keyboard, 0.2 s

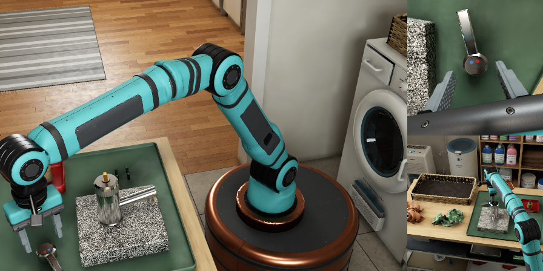R -355 799 748, 1 100 1, -79 1 -61, 62. Camera 1712, 0 57 82, 100 -1 0

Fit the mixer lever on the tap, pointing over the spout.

> f12 e1
